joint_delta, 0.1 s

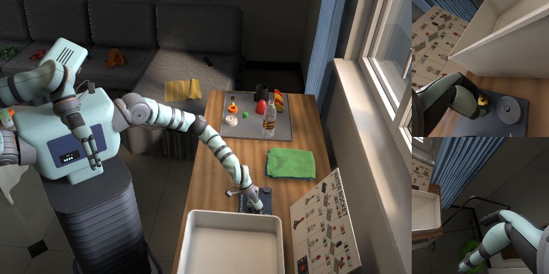R joints 148 49 -90 90 -103 105 -142, 405 -10 643, 0 0 -100, 100 0 0, 81, tips 13 -10 103, 18 89 104, 3 90 105. L joints 5 59 -14 76 59 -43 32, 433 553 27, -2 1 -100, -96 -28 1, 10, tips 12 -24 104, 12 -58 106, 6 -37 55. Torso joints 293. Base. Camera 1138 -107 1242, -66 40 -63, 53 85 -2

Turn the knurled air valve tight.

R500501500501500500500500 L526539450432789563119490t502492498i502514497m500500499 B500500500
